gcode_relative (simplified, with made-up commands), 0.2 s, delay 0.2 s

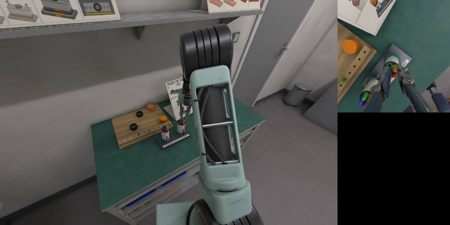R 558 -8 169, 3 2 -100, -21 -98 -3, 17. Base. Camera 2 129 735, 72 -5 -69, -7 -100 0

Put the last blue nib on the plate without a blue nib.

G91 G1 X-2.4 Y40.9 Z-5.0 A-0.4 B-0.1 C5.7 S24.1
